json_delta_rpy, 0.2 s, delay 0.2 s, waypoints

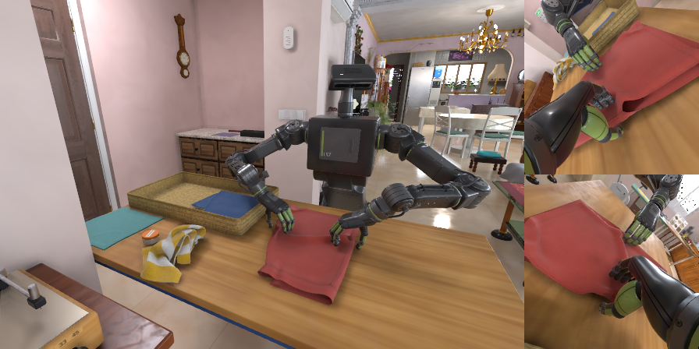R 440 -125 822, 0 8 -100, -1 100 8, 58, tips 15 11 124, 21 83 125, 4 83 125, -13 83 122, -28 86 109. L 440 119 821, 0 -8 -100, -1 100 -8, 49, tips 15 -15 124, 21 -79 125, 4 -79 125, -12 -80 121, -28 -82 109. Base. Camera 1220 215 1295, -84 -44 -31, -46 89 -1

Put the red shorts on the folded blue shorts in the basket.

{"right": {"position": {"x": 0.0, "y": 0.4, "z": -5.6}, "grip": 0.61, "thumb": {"thumb_x": 0.2, "thumb_y": -0.7, "thumb_z": 0.0}, "index": {"index_x": 0.0, "index_y": 0.2, "index_z": 0.0}, "middle": {"middle_x": 0.0, "middle_y": 0.1, "middle_z": 0.0}, "ring": {"ring_x": 0.0, "ring_y": 0.2, "ring_z": 0.0}, "little": {"little_x": 0.0, "little_y": 0.2, "little_z": 0.0}}, "left": {"position": {"x": -0.9, "y": 0.4, "z": -5.6}, "rotation": {"roll": 0.5, "pitch": 0.2, "yaw": 0.0}, "thumb": {"thumb_x": 0.1, "thumb_y": 0.2, "thumb_z": 0.0}, "index": {"index_x": 0.0, "index_y": -0.2, "index_z": 0.0}, "middle": {"middle_x": 0.0, "middle_y": -0.1, "middle_z": 0.0}, "ring": {"ring_x": 0.0, "ring_y": -0.2, "ring_z": 0.0}, "little": {"little_x": 0.0, "little_y": -0.2, "little_z": 0.0}}}
